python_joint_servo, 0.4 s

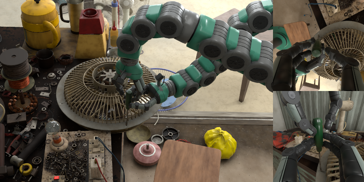R joints -28 19 8 24 141 23 -84, 787 243 182, 64 76 3, 76 -65 3, 17, tips 0 -17 145, 12 17 147, -12 17 147. L joints -16 22 11 1 -10 36 167, 794 246 220, 2 0 -100, 100 -9 2, 33, tips 0 25 145, 12 -26 146, -12 -24 146. Camera 435 1195 1163, 24 -70 -67, -94 -35 3
right.servo_j([-0.480, 0.337, 0.135, 0.424, 2.466, 0.395, -1.461])
right.gripper.move(0.017)
right.move_thumb(0.000, -0.017, 0.145)
right.move_index(0.012, 0.017, 0.147)
right.move_middle(-0.012, 0.017, 0.147)
left.servo_j([-0.272, 0.377, 0.195, 0.018, -0.168, 0.628, 2.912])
left.gripper.move(0.033)
left.move_thumb(0.000, 0.025, 0.145)
left.move_index(0.012, -0.026, 0.146)
left.move_middle(-0.012, -0.024, 0.146)

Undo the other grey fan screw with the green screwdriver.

right.servo_j([-0.478, 0.337, 0.134, 0.424, 2.463, 0.395, -1.459])
right.gripper.move(0.003)
right.move_thumb(0.000, -0.002, 0.139)
right.move_index(0.012, 0.004, 0.142)
right.move_middle(-0.012, 0.004, 0.142)
left.servo_j([-0.217, 0.355, 0.159, 0.054, -0.160, 0.600, 2.639])
left.move_index(0.012, -0.025, 0.147)
left.move_middle(-0.012, -0.025, 0.147)
